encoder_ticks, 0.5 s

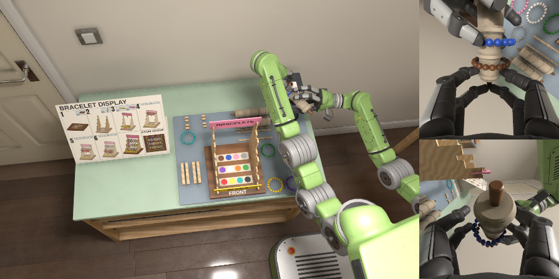R joints -17 25 25 60 103 -79 -45, 620 204 298, 14 99 0, 2 0 100, 66, tips 19 -41 147, 18 41 147, -18 40 147, -18 -40 147. L joints 16 50 52 16 82 -136 -13, 699 244 311, 25 -43 -87, -43 75 -50, 30, tips 19 23 145, 18 -23 146, -18 -8 141, -18 9 142. Torso joints 676. Base. Camera -45 622 1474, 41 -6 -91, -12 -99 1
1856,2335,2334,2727,3220,1153,1538,66,19,-41,147,18,41,147,-18,40,147,-18,-40,147,2225,2613,2637,2234,2976,499,1904,30,19,23,145,18,-23,146,-18,-8,141,-18,9,142,676,0,0,2048

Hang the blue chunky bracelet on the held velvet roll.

1855,2336,2331,2724,3218,1158,1531,90,19,-52,147,18,52,147,-18,48,148,-18,-50,147,2225,2615,2636,2231,2977,498,1904,15,18,-3,134,19,13,128,-17,15,124,-17,-4,137,676,0,0,2048
